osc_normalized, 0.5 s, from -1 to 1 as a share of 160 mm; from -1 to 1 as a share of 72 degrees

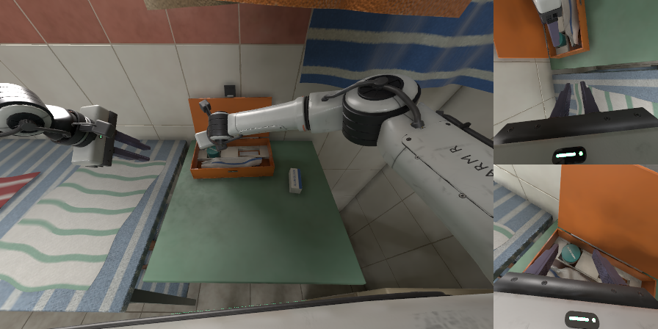R 652 82 81, 64 20 -74, 34 -94 3, 86. L 530 281 161, 49 -19 -85, -87 2 -50, 24. Base. Head -4 49. Camera 148 -6 518, 66 -5 -75, -8 -100 0

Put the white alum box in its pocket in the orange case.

[-0.357, -0.647, 0.095, -0.336, 0.217, 0.205, -0.34, 0.000, 0.000, 0.000, 0.000, 0.000, 0.000, 0.62, 0.000, 0.000, 0.000, 0.000, 0.000]
